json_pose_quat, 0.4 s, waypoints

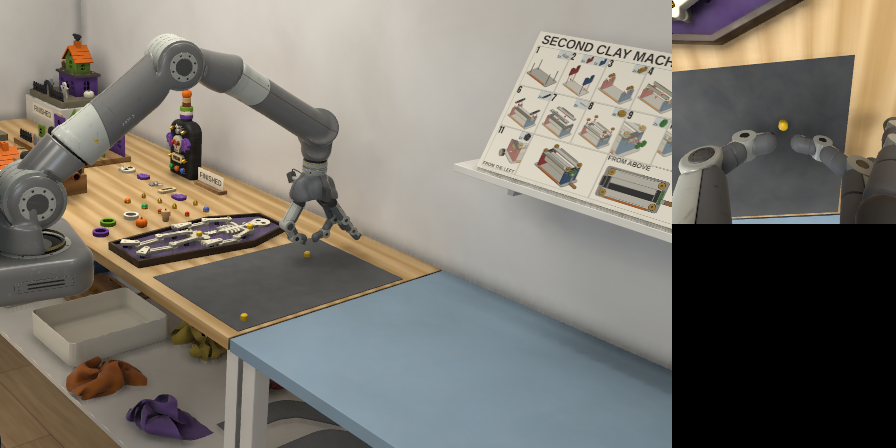R 711 19 41, -1 0 -100, 100 7 -1, 16, tips 0 -21 158, 30 124 157, 0 18 160, -30 121 161. Base. Camera -276 -1666 786, 50 80 -34, 86 -51 7
{"arm": {"position": [0.711, 0.019, 0.041], "rotation": [0.004, -0.682, -0.731, 0.001], "gripper": 0.016, "thumb": [0.000, -0.021, 0.158], "index": [0.030, 0.124, 0.157], "middle": [0.000, 0.018, 0.160], "ring": [-0.030, 0.121, 0.161]}, "base": [0.000, 0.000, 0.000]}

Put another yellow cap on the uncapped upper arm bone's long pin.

{"arm": {"position": [0.711, 0.022, 0.009], "rotation": [0.002, -0.682, -0.731, 0.001], "gripper": 0.017, "index": [0.030, 0.125, 0.157], "middle": [0.000, 0.019, 0.160], "ring": [-0.030, 0.124, 0.157]}}
